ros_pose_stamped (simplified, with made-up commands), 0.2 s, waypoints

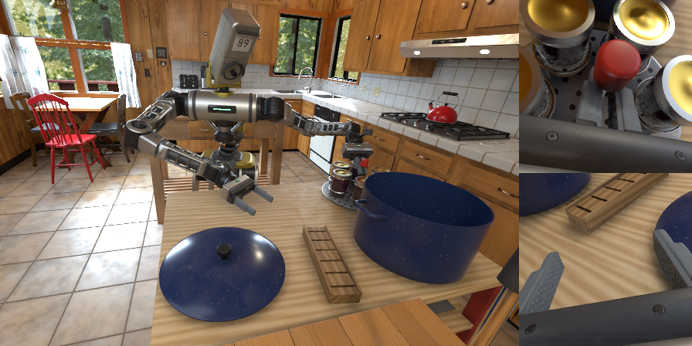R 504 174 71, 55 79 -26, 82 -57 0, 88. L 283 570 107, 79 8 -61, 10 -99 0, 8. Base. Camera 1189 146 482, -91 2 -41, 0 100 5
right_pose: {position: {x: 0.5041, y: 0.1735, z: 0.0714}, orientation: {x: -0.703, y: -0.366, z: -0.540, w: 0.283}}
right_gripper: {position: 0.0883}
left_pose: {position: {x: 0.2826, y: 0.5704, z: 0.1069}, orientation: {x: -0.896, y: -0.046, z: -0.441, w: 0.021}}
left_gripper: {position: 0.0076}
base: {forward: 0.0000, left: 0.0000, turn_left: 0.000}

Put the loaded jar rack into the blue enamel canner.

right_pose: {position: {x: 0.5035, y: 0.1727, z: 0.0722}, orientation: {x: -0.703, y: -0.366, z: -0.541, w: 0.283}}
left_pose: {position: {x: 0.2824, y: 0.5704, z: 0.1287}, orientation: {x: -0.891, y: -0.046, z: -0.452, w: 0.023}}
left_gripper: {position: 0.0004}
base: {forward: 0.0000, left: 0.0001, turn_left: 0.000}
